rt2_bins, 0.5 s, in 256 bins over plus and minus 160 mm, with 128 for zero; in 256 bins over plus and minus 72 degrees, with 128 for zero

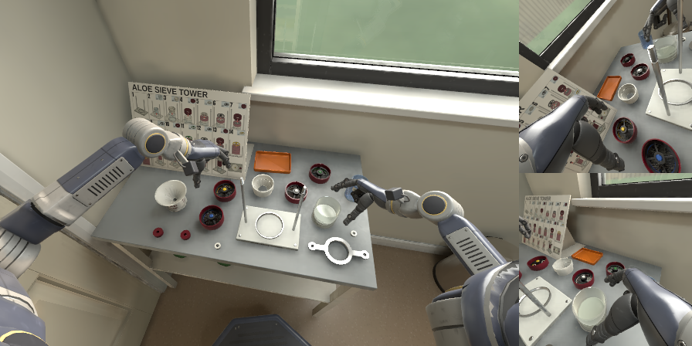R 435 -280 92, 2 60 -80, 100 -2 1, 96, tips 15 -9 124, 24 103 125, 6 103 126, -10 41 66, -21 39 59. L 536 94 153, 0 -1 -100, -64 77 0, 92, tips 15 7 124, 24 -100 125, 6 -100 125, -10 -41 66, -21 -39 59. Base. Head -5 52. Camera 108 -8 683, 62 -5 -78, -9 -100 0

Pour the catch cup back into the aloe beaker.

0 128 124 122 140 128 125 0 128 128 128 128 128 128 128 128 128 128 128 128 128 128 128 128 128 128 128 128 128 10 128 128 128 128 128 128 128 128 128 128 128 128 128 128 128 128 128 128 128 128
